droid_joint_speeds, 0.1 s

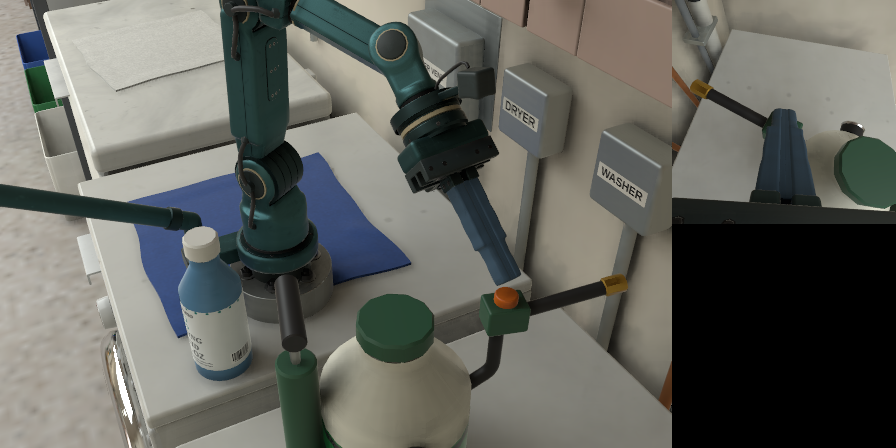R joints -33 -5 113 -41 32 -125, 366 102 273, 76 7 -64, 9 -100 0, 0. Camera 770 -227 702, -74 31 -59, 41 91 -4

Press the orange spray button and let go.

[0.06, 0.02, 0.25, -0.31, -0.23, 0.32, 1.00]
